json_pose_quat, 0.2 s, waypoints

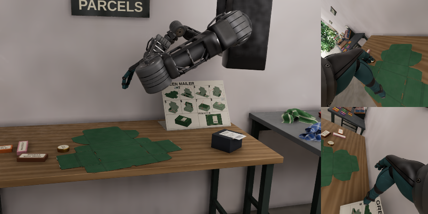R 468 -303 387, 0 0 -100, 100 0 0, 96, tips 15 -12 123, 21 106 124, 4 106 125, -13 107 122. L 457 53 320, 0 0 -100, -100 0 0, 96, tips 15 12 123, 21 -106 124, 4 -106 125, -13 -107 122. Base. Camera -15 1407 597, 25 -94 -25, -96 -27 3
{"right": {"position": [0.468, -0.303, 0.387], "rotation": [0.000, 0.707, 0.707, 0.001], "gripper": 0.096, "thumb": [0.015, -0.012, 0.123], "index": [0.021, 0.106, 0.124], "middle": [0.004, 0.106, 0.125], "ring": [-0.013, 0.107, 0.122]}, "left": {"position": [0.457, 0.053, 0.320], "rotation": [0.000, 0.707, -0.707, 0.000], "gripper": 0.096, "thumb": [0.015, 0.012, 0.123], "index": [0.021, -0.106, 0.124], "middle": [0.004, -0.106, 0.125], "ring": [-0.013, -0.107, 0.122]}, "base": [0.000, 0.000, 0.000]}

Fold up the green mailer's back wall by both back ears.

{"right": {"position": [0.467, -0.303, 0.387], "rotation": [0.000, 0.707, 0.707, 0.000]}, "left": {"position": [0.456, 0.054, 0.320]}, "base": [0.007, 0.005, -0.116]}
